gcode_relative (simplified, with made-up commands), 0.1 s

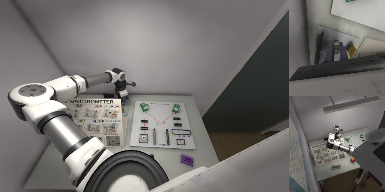R 754 -54 74, 0 0 -100, -99 -10 0, 17. Base. Head -20 48. Camera 244 -27 655, 63 -23 -74, -34 -94 0

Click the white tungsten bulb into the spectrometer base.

G91 G1 X-2.1 Y-15.8 Z12.5 A-0.1 B-0.4 C0.4 S8.5
